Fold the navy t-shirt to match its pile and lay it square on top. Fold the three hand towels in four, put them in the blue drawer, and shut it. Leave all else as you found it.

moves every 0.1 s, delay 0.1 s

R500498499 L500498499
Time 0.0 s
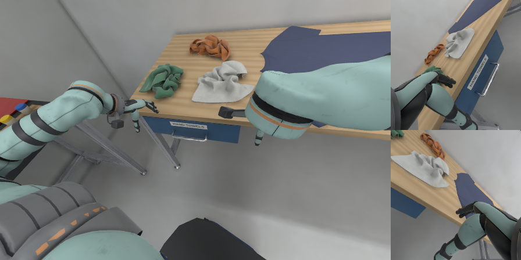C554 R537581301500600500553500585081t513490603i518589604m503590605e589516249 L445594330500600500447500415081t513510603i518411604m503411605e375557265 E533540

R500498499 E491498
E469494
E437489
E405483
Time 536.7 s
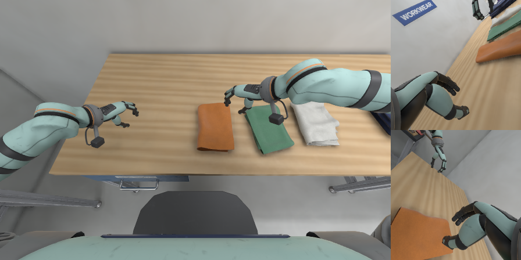C561 R538593322489599512422484560035t513515604i518563605m504563605e626545273 L446606317513597519451523416035t512485604i518437605m504437605e376578240 E500553

R532495511503508506500 L479498482497487503500
R526496509502506505500 L483499485497490503500
R518497506502505503500 L488500490498493502500
R509499503 L494500495
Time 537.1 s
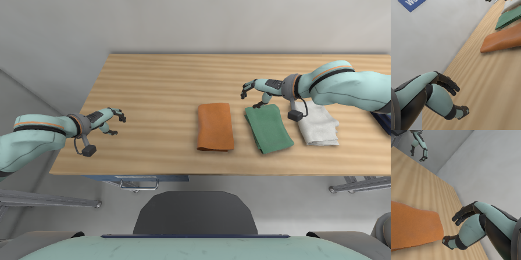C561 R550591327482597517430475567035t513515604i518563605m504563605e632541262 L438606310507598517465518408035t512485604i518437605m504437605e373573232 E500553

hold
hold
R500498499
L500498498
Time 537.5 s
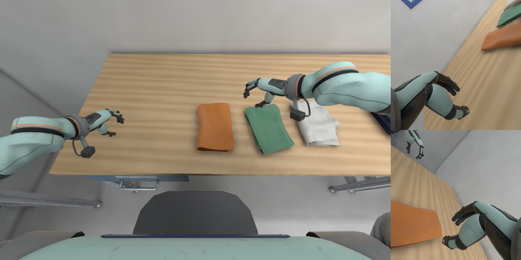C561 R552591327482597518432475568035t513515604i518563605m504563605e633541260 L437606310506598517466518408035t512485604i518437605m504437605e373572230 E500553

hold
B500499500
B500493500
B498482500
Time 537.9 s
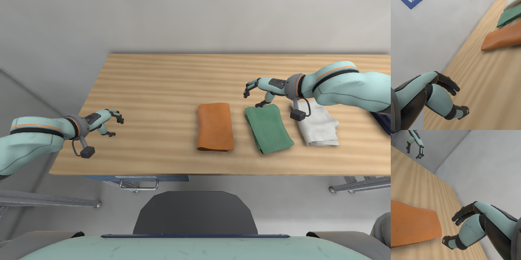C561 R552591327482597518431475568035t513515604i518563605m504563605e633541260 L437606310506598517466518408035t512485604i518437605m504437605e373572230 E500553

B497469500
L506496498500500501500 B496458500
B495449501
B494442501
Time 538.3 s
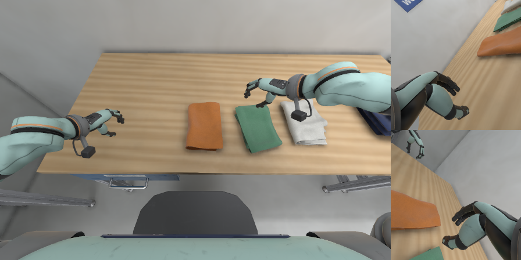C561 R553591327482597518431475568035t513515604i518563605m504563605e632540259 L438606309506598517466518408035t512485604i518437605m504437605e371572231 E500553

L501499499 B493439501
B493438500
B494441500
B495446501
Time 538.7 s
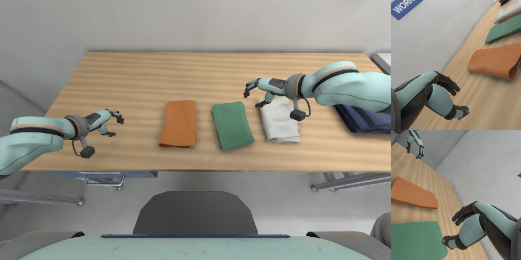C561 R552591327482597518432474568035t513515604i518563605m504563605e630541260 L437606310506598516466517408035t512485604i518437605m504437605e369572231 E500553

B495453501
B496463500
B497474500
B499487500
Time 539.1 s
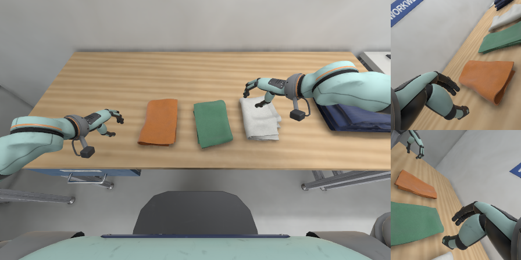C561 R551591328482597518432474568035t513515604i518563605m504563605e630541260 L436606310505598516466517408035t512485604i518437605m504437605e369572230 E500553

hold
hold
hold
hold
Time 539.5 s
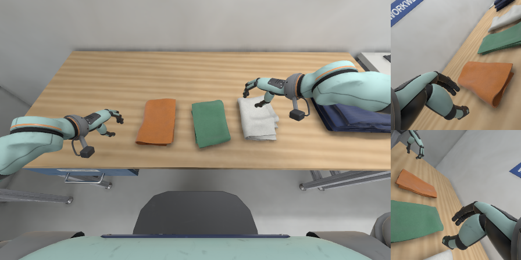C561 R552591328482597518431475568035t513515604i518563605m504563605e634541260 L437606310506598516466517408035t512485604i518437605m504437605e373572230 E500553

hold
hold
hold
hold
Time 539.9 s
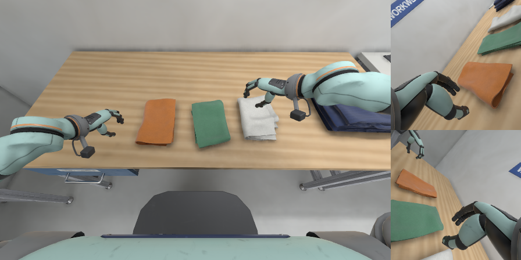C561 R552591327482597518432474568035t513515604i518563605m504563605e633541260 L437606310506598516466517408035t512485604i518437605m504437605e372572230 E500553

hold
L492499496501499500500
L484499492501498500500
L476499488501497500500
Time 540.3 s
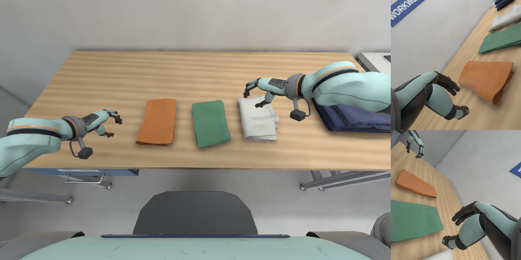C561 R552591327482597518431475568035t513515604i518563605m504563605e633541260 L435606309506598517467518407035t512485604i518437605m504437605e372572228 E500553

L470499485502495500500
L467501483502495500500
L466502482502495499500
L467502481502494500500
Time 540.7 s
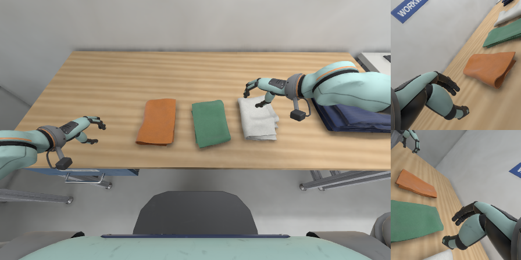C561 R552591328482597518431475568035t513515604i518563605m504563605e633541260 L422606303506598520473521406035t512485604i518437605m504437605e372567212 E500553

L468503479502494500500
L469504478502494500500
L470504477503494500500e517499461
L472505476503494500500e518498463
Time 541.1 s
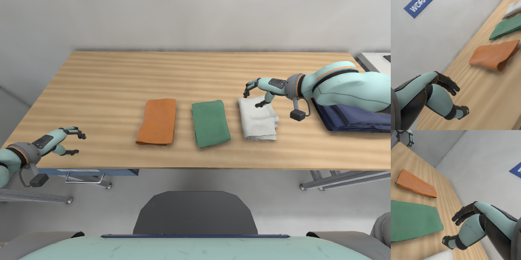C561 R552591328482597518431475568035t513515604i518563605m504563605e633541260 L407608294505597524482524405035t512485604i518437605m504437605e377564194 E500553

L474506475503494500500e518494466
L476509474503495500500e518492469
L477511472503496500500e521494471
L479514471504496500500e525503473
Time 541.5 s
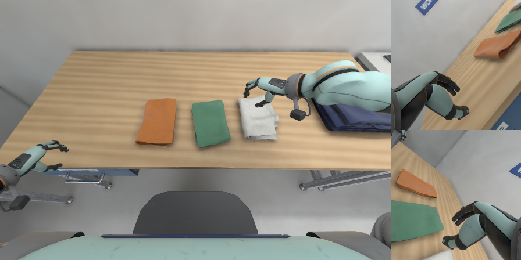C561 R552591328482597518431475568035t513515604i518563605m504563605e633541260 L396612283503596529489529405035t512485604i518437605m504437605e385562179 E500553

L481516472504496500500e527511473
L482519473503495500500e529517477
L484522476503495500500e533528482
L489528482504496500500e535537488
